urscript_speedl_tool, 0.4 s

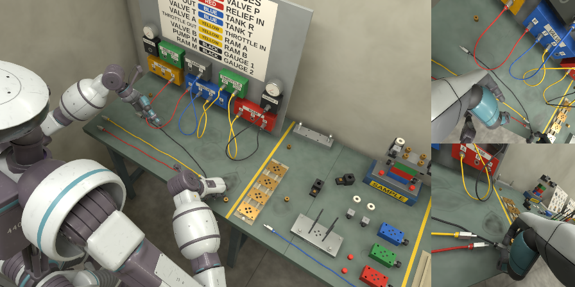R 14 1251 649, 4 100 2, 94 -5 32, 1, tips 24 41 132, 27 71 135, 9 54 84. L -228 1101 926, 66 40 -63, 5 -87 -50, 15, tips 21 -33 153, 23 -83 155, 8 -54 93. Base. Camera 2067, 1 80 59, 100 -2 0

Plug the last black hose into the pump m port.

speedl(in_tool([0.119, -0.025, -0.114, -0.17, 0.13, -0.41]), a=5) # right
rq_move(255) # right
set_thumb([0.000, 0.006, -0.001]) # right
set_index([0.000, 0.000, 0.000]) # right
set_middle([0.000, 0.000, -0.006]) # right
speedl(in_tool([0.000, 0.000, 0.000, 0.00, 0.00, 0.00]), a=5) # left
rq_move(223) # left
set_thumb([0.000, 0.000, 0.000]) # left
set_index([0.000, 0.000, 0.000]) # left
set_middle([0.000, 0.000, 0.000]) # left
set_base([0.000, 0.000, 0.000])
